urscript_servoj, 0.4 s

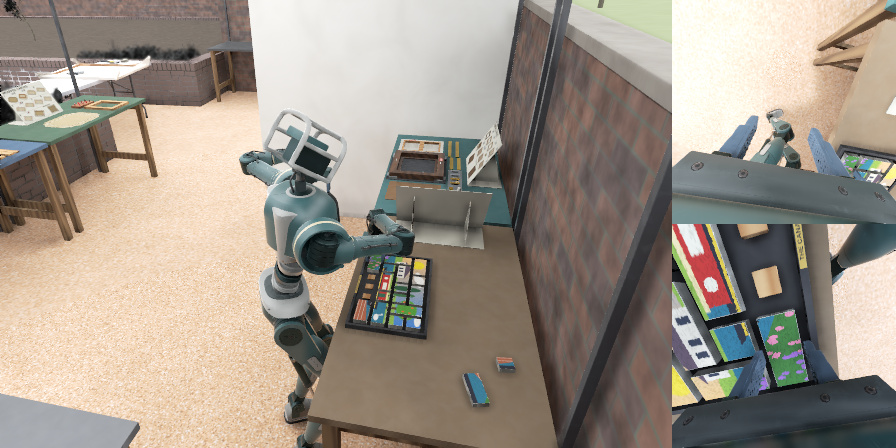R joints 77 -11 -101 78 -101 80 28, 358 141 864, -1 0 -100, -88 47 0, 54. L joints 87 122 -77 130 98 -97 -110, 200 478 1046, 1 0 -100, 88 -47 1, 70. Torso joints 427. Base. Camera -211 -1389 1983, 22 84 -50, 97 -26 -1
servoj([1.3448, -0.1843, -1.7573, 1.3574, -1.7551, 1.3876, 0.4941]) # right
rq_move(130) # right
servoj([1.5153, 2.1344, -1.3391, 2.2669, 1.7110, -1.6866, -1.9202]) # left
rq_move(93) # left
set_torso([0.427])
set_base([0.000, 0.000, 0.0000])

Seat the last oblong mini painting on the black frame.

servoj([1.4455, -0.0104, -1.6736, 1.5847, -1.6907, 1.4786, 0.7222]) # right
servoj([1.5152, 2.1336, -1.3377, 2.2681, 1.7114, -1.6877, -1.9181]) # left
